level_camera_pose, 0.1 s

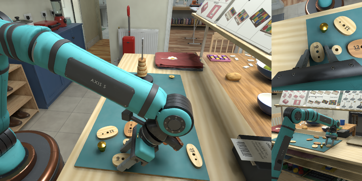R -37 435 318, -60 80 4, 6 0 100, 53. Camera 461, 0 52 86, 100 0 0
R491609330440580504506500600053

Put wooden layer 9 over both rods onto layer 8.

R491609330440580504506500600034
